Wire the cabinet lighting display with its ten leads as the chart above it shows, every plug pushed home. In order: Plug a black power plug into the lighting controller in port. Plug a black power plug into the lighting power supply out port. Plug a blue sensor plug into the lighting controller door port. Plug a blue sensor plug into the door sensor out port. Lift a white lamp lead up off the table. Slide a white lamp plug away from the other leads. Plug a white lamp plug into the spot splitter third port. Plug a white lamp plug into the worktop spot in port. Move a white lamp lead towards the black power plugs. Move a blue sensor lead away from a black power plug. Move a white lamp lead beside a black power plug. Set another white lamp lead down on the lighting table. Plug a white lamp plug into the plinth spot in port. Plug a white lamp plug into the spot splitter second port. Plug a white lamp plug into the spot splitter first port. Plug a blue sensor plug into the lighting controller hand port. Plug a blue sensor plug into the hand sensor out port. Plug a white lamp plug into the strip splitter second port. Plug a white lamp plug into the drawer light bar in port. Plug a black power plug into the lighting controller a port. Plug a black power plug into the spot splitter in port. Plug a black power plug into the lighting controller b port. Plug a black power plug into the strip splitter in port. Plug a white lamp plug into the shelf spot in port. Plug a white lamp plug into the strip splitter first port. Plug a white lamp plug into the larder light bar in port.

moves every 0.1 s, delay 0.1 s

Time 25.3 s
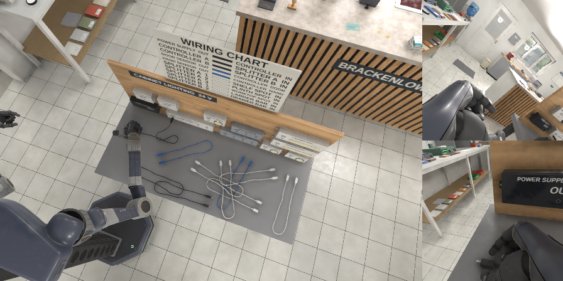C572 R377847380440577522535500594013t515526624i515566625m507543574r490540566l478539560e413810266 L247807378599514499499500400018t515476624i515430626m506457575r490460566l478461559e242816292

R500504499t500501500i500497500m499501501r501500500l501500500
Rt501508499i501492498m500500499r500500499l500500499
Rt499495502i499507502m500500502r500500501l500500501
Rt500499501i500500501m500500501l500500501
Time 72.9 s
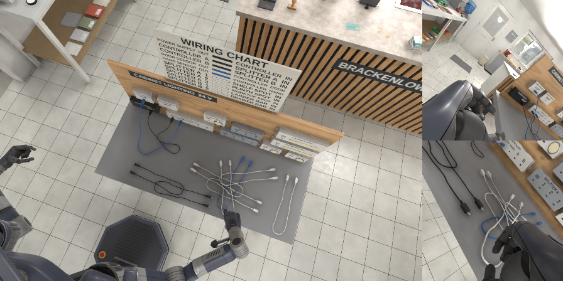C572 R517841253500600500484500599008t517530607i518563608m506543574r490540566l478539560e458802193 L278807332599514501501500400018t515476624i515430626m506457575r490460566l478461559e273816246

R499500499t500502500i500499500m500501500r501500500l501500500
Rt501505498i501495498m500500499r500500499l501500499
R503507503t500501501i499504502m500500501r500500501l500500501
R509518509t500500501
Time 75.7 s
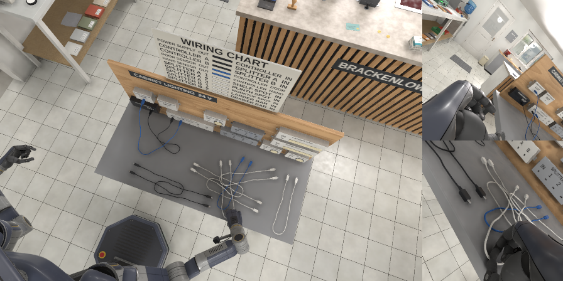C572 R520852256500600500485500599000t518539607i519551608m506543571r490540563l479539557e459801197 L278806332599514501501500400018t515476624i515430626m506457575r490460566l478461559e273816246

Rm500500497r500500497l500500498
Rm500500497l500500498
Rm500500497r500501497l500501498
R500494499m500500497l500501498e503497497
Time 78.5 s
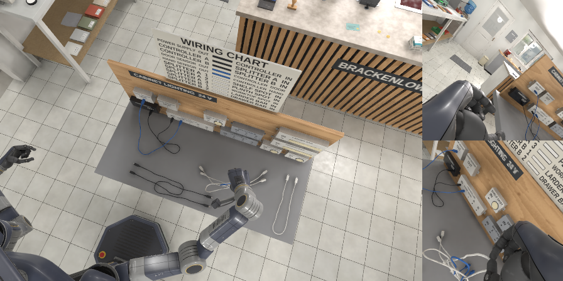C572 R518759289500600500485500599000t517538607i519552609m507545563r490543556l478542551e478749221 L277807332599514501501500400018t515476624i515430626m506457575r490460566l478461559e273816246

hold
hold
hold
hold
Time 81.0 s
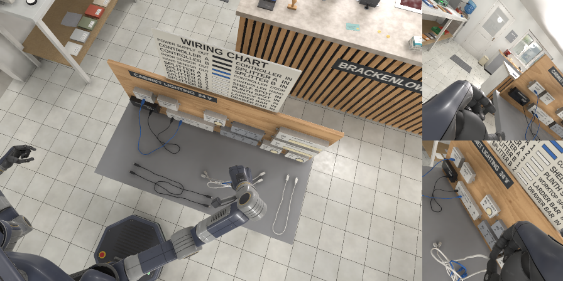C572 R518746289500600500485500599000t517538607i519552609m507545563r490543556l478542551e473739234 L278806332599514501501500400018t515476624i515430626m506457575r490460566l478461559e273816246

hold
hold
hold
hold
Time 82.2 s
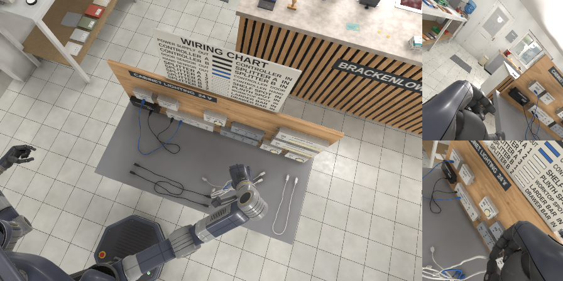C572 R518744289500600500485500599000t517538607i519552609m507545563r490543556l478542551e473739234 L278806332599514501501500400018t515476624i515430626m506457575r490460566l478461559e273816246

hold
R499498498 L499499499
R499494498e499493501 L499495499e501496501
R499487499e499486501 L499487499e501488501
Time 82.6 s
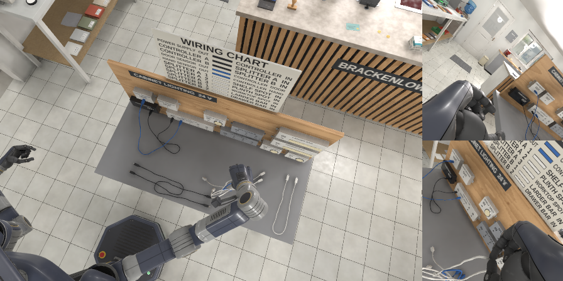C572 R518744289500600500485500599000t517538607i519552609m507545563r490543556l478542551e472738234 L277806332599514501501500400018t515476624i515430626m506457575r490460566l478461559e273815246

R498480499e499479500 L500480499e500481500
R499474498e499472500 L500475499e499479500
R499475498e499472500 L499476498e499479501
R499477499e499475500 L499477498e500480501
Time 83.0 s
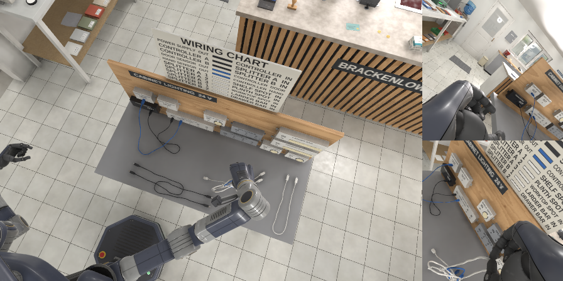C572 R518734289500600500485500599000t517538607i519552609m507545563r490543556l478542551e472727234 L278797332599514501501500400018t515476624i515430626m506457575r490460566l478461559e273807246

R499479499e499478501 L500480499e500480501
R499479499e499479501 L500481500e500480501
R499481499e500480501 L499481499e500480500
R499480498e500480500 L499480499e500480500
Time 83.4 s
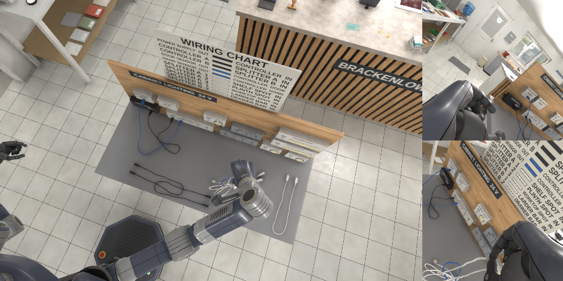C572 R518725289500600500485500599000t517538607i519552609m507545563r490543556l478542551e472718234 L278788332599514501501500400018t515476624i515430626m506457575r490460566l478461559e273798246

R498481498e500482500 L499482499e500480500
R498486498e501488501 L499487499e501481500
Le501489500
R499499499
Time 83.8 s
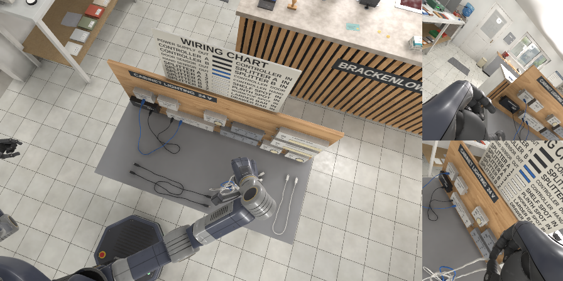C572 R518719289500600500485500599000t517538607i519552609m507545563r490543556l478542551e473714234 L277781332599514501501500400018t515476624i515430626m506457575r490460566l478461559e273791246

L500500499
hold
hold
hold
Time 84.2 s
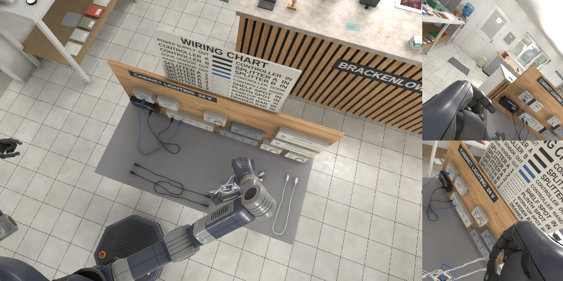C572 R518719289500600500485500599000t517538607i519552609m507545563r490543556l478542551e473714234 L278782332599514501501500400018t515476624i515430626m506457575r490460566l478461559e273791246

hold
hold
hold
hold
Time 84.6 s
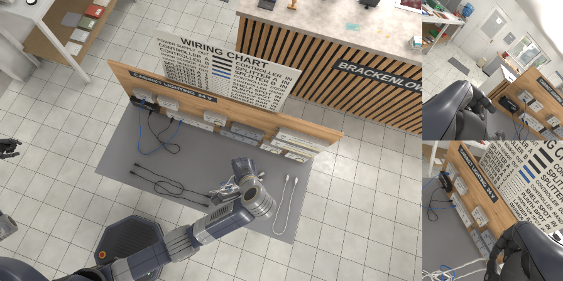C572 R518719289500600500485500599000t517538607i519552609m507545563r490543556l478542551e473714234 L277781332599514501501500400018t515476624i515430626m506457575r490460566l478461559e273791246

hold
hold
hold
hold
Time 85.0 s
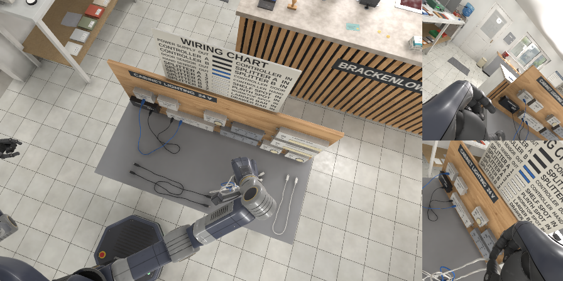C572 R518719289500600500485500599000t517538607i519552609m507545563r490543556l478542551e473714234 L278781332599514501501500400018t515476624i515430626m506457575r490460566l478461559e273791246

hold
hold
hold
hold
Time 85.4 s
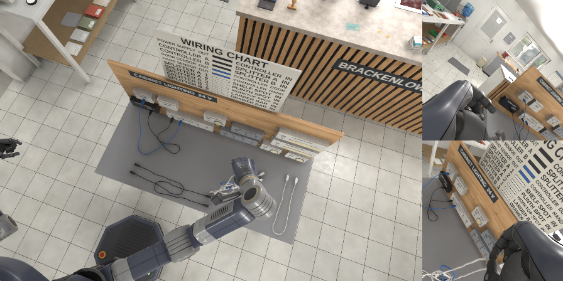C572 R518719289500600500485500599000t517538607i519552609m507545563r490543556l478542551e473714234 L278781332599514501501500400018t515476624i515430626m506457575r490460566l478461559e273791246

hold
hold
hold
hold
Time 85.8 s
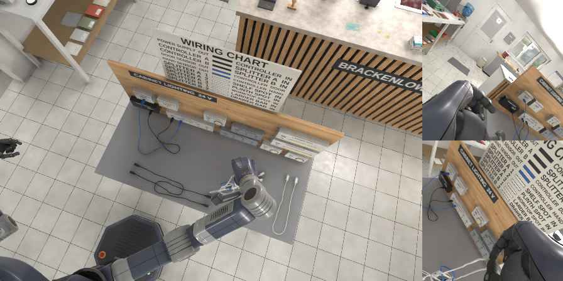C572 R518719289500600500485500599000t517538607i519552609m507545563r490543556l478542551e473714234 L277781332599514501501500400018t515476624i515430626m506457575r490460566l478461559e273791246

hold
hold
hold
hold
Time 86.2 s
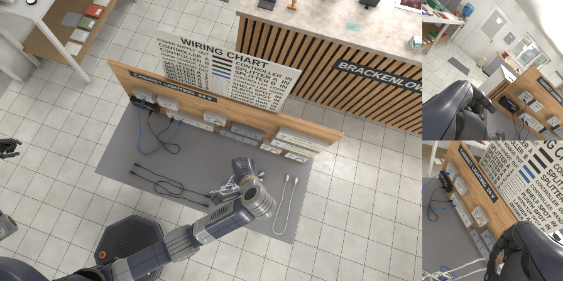C572 R518719289500600500485500599000t517538607i519552609m507545563r490543556l478542551e473714234 L278781332599514501501500400018t515476624i515430626m506457575r490460566l478461559e273791246

R499496499 L499497499
R499489499e499487500 L499490499e500491501
R499481498e499480500 L499481499e500482501
R499476498e499475501 L500477499e499478500
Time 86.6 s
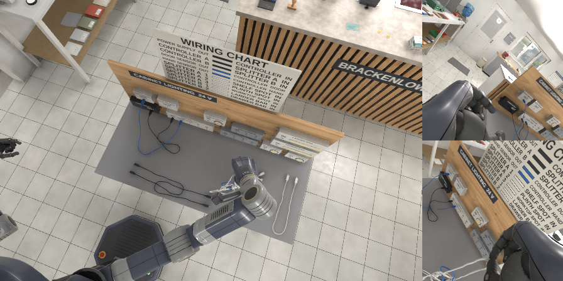C572 R518716289500600500485500599000t517538607i519552609m507545563r490543556l478542551e472709234 L277778332599514501501500400018t515476624i515430626m506457575r490460566l478461559e273787246

R499475498e499474501 L500476498e499479500
R498477499e499476500 L499478498e500479501
R499484499e501484501 L499485499e501480501
R499493498 L500494500e501488500
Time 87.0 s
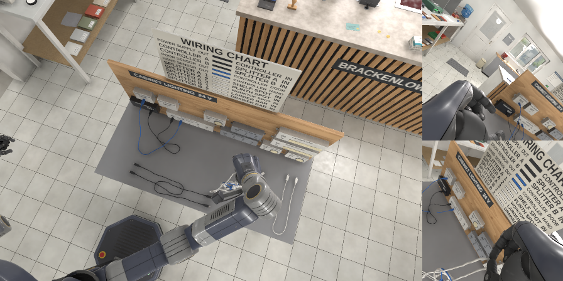C572 R518706289500600500485500599000t517538607i519552609m507545563r490543556l478542551e472700234 L277768332599514501501500400018t515476624i515430626m506457575r490460566l478461559e273778246

hold
L499499499
hold
hold
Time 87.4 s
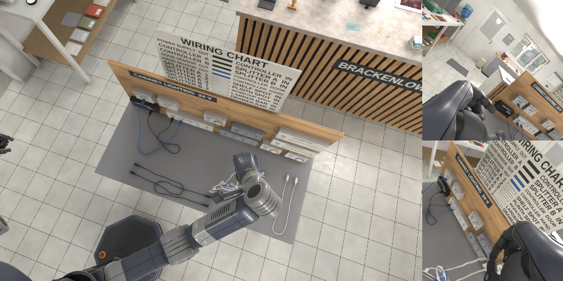C572 R518706289500600500485500599000t517538607i519552609m507545563r490543556l478542551e473700234 L278768332599514501501500400018t515476624i515430626m506457575r490460566l478461559e273777246

hold
hold
hold
R499499499
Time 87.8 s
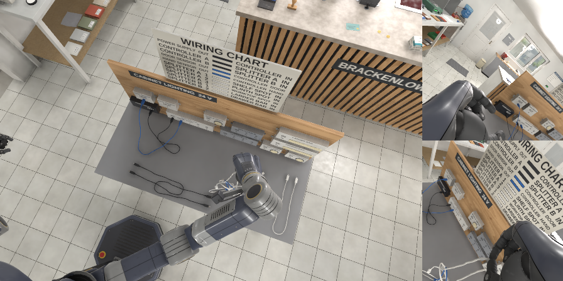C572 R518705289500600500485500599000t517538607i519552609m507545563r490543556l478542551e473700234 L277768332599514501501500400018t515476624i515430626m506457575r490460566l478461559e273777246

hold
hold
hold
hold
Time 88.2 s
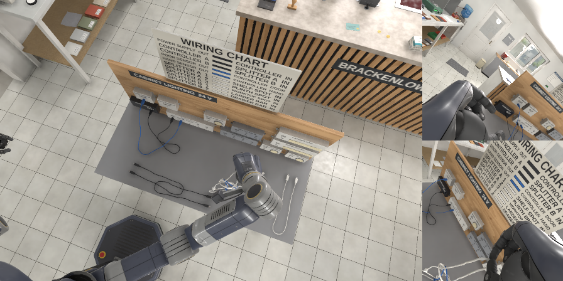C572 R518705289500600500485500599000t517538607i519552609m507545563r490543556l478542551e473700234 L278768332599514501501500400018t515476624i515430626m506457575r490460566l478461559e273777246

hold
hold
hold
hold
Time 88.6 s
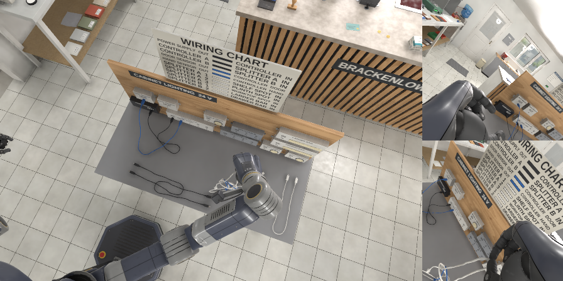C572 R518705289500600500485500599000t517538607i519552609m507545563r490543556l478542551e473700234 L278768332599514501501500400018t515476624i515430626m506457575r490460566l478461559e273777246

hold
hold
hold
hold
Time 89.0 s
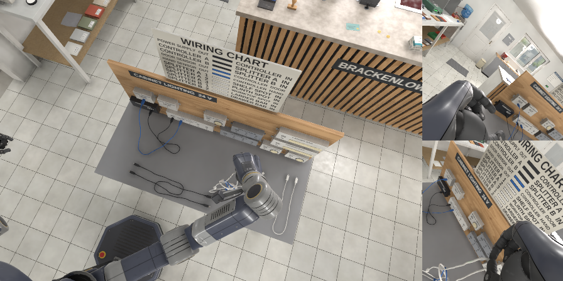C572 R518705289500600500485500599000t517538607i519552609m507545563r490543556l478542551e473700234 L278768332599514501501500400018t515476624i515430626m506457575r490460566l478461559e273777246

hold
hold
hold
hold
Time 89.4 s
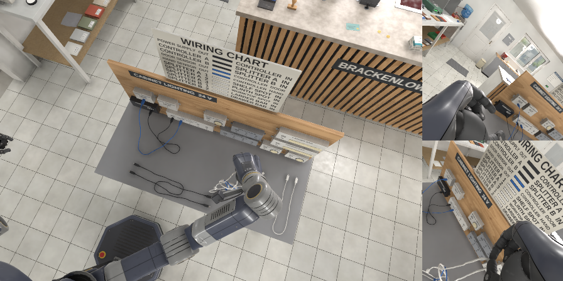C572 R518705289500600500485500599000t517538607i519552609m507545563r490543556l478542551e473700234 L278768332599514501501500400018t515476624i515430626m506457575r490460566l478461559e273777246

hold
R498499499
R495499504
R491499509
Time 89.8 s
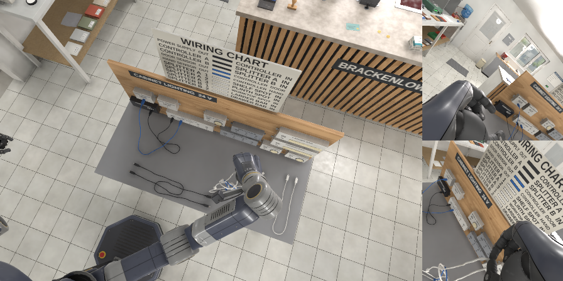C572 R518705289500600500485500599000t517538607i519552609m507545563r490543556l478542551e472700235 L278768332599514501501500400018t515476624i515430626m506457575r490460566l478461559e273777246

R486498514 L499500499
R483498518
R481499520
R480499521
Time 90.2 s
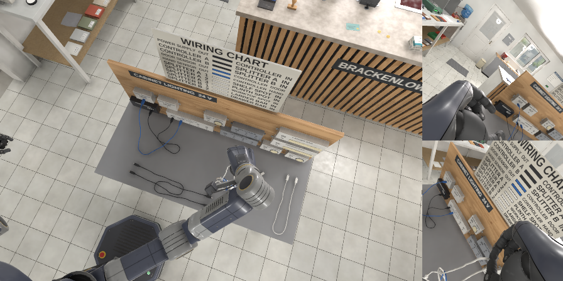C572 R512705297500600500485500599000t517538607i519552609m507545563r490543556l478542551e470703240 L278768332599514501501500400018t515476624i515430626m506457575r490460566l478461559e273777246

R480499522
R481499522
R481499522
R480498521
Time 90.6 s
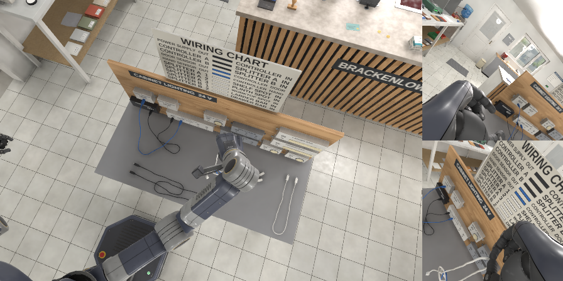C572 R504705307500600500485500599000t517538607i519552609m507545563r490543556l478542551e466704246 L277768332599514501501500400018t515476624i515430626m506457575r490460566l478461559e273777246

R480499521
R481499521
R483499519
R485498516
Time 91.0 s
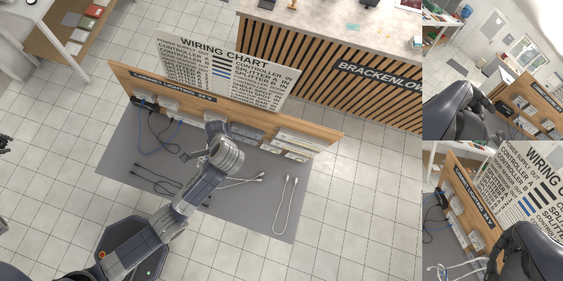C572 R496705317500600500485500599000t517538607i519552609m507545563r490543556l478542551e462703251 L277768332599514501501500400018t515476624i515430626m506457575r490460566l478461559e273777246

R488498512
R491499508
R496499503
hold
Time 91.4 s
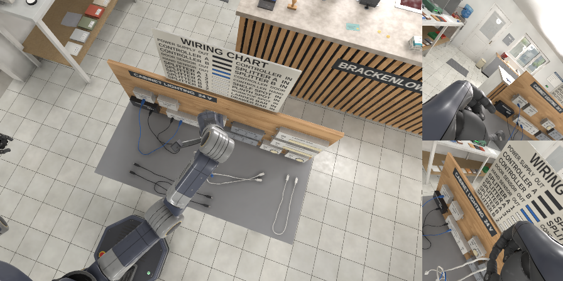C572 R491705323500600500485500599000t517538607i519552609m507545563r490543556l478542551e460703253 L277768332599514501501500400018t515476624i515430626m506457575r490460566l478461559e273777246

hold
hold
R499499498
hold
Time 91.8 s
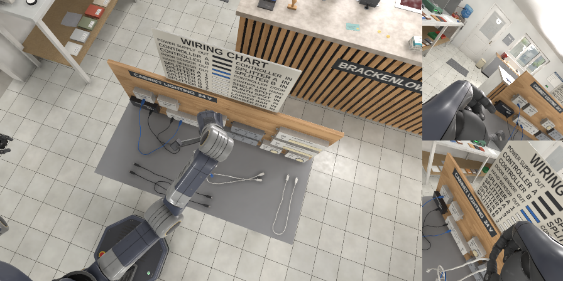C572 R491705323500600500485500599000t517538607i519552609m507545563r490543556l478542551e460703253 L277768332599514501501500400018t515476624i515430626m506457575r490460566l478461559e273777246

hold
hold
R498499499 B500499500
R497499499 B500497500
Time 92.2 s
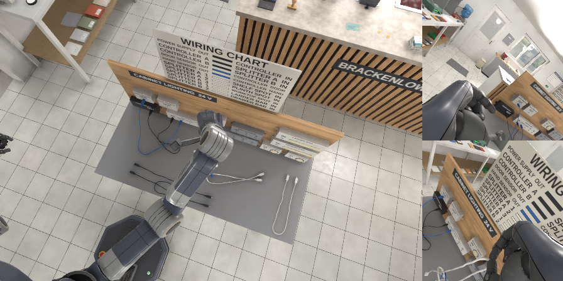C572 R491705323500600500485500599000t517538607i519552609m507545563r490543556l478542551e460703253 L277768332599514501501500400018t515476624i515430626m506457575r490460566l478461559e273777246

R496499499 B500496500
R496500499 B500495500
R495500500 B500494500
R493499500 B500493500
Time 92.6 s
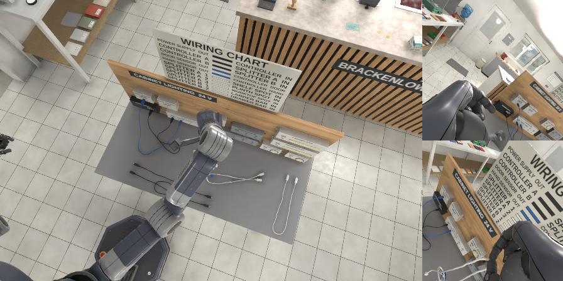C572 R491705323500600500485500599000t517538607i519552609m507545563r490543556l478542551e462704253 L279768332599514501501500400018t515476624i515430626m506457575r490460566l478461559e275777245

R492499500 B500493499
R491499501 B500492499
R490499502 B500490500
R489499502 B501489500
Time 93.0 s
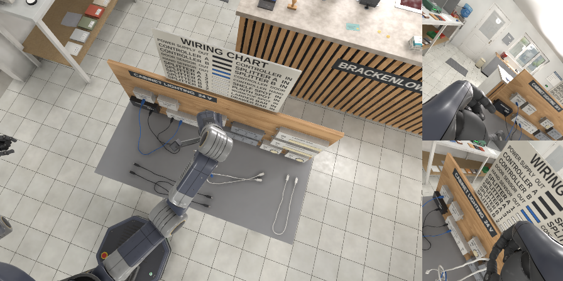C572 R491705323500600500485500599000t517538607i519552609m507545563r490543556l478542551e464706253 L282768331599514501501500400018t515476624i515430626m506457575r490460566l478461559e279777244

R490500502 B501489500
R490500502 B500488499
R487499502 B500487499
R486498502500499500500 B500486500
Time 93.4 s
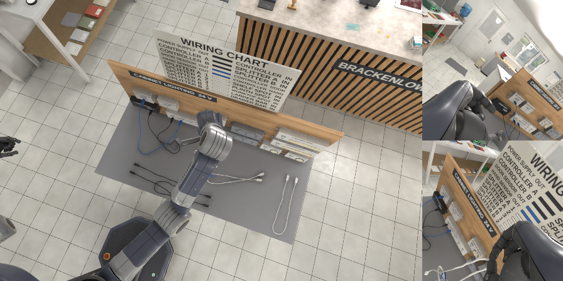C572 R491705323500600500485500599000t517538607i519552609m507545563r490543556l478542551e468708253 L288768329599514500500500400018t515476624i515430626m506457575r490460566l478461559e284777242

R486499503 B500486500
R486499503 B500486499
R485499503 B501485499
R484499504 B501484500
